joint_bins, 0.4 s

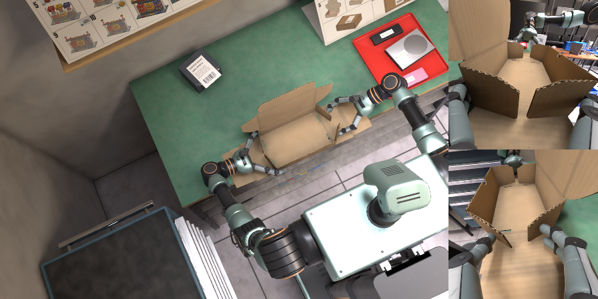R joints 4 15 80 74 -86 -3, 450 -148 860, 6 84 -53, 100 -8 -1, 76, tips 0 -55 147, 12 36 151, -12 41 147. L joints 14 10 52 88 -91 -22, 453 102 853, 1 -98 -19, -100 -2 4, 126, tips 0 92 134, 12 -87 139, -12 -86 139. Torso joints 801. Base. Camera -18 260 2571, 30 0 -95, -41 -90 -13

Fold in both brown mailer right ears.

126 123 132 123 128 131 150 128 128 128 128 128 128 128 128 128 128 128 128 128 128 128 255 128 123 130 128 141 136 128 132 131 128 128 128 128
